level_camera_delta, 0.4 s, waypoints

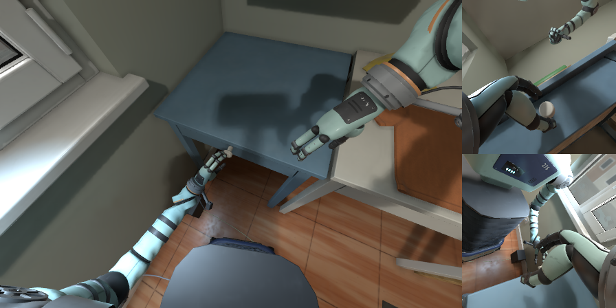R 151 268 145, 0 100 0, -96 0 -29, 57, tips 13 5 104, 18 74 105, 3 74 105. L -54 488 228, 72 12 68, -8 99 -9, 52, tips 13 -7 104, 18 -72 105, 4 -72 105. Base. Head 9 41. Camera 1150, -5 89 46, 100 6 0

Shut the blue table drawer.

R499496500t500500500i500500500m500500500 L432492435496501504501t500500500i500500500m500500500 B500500500
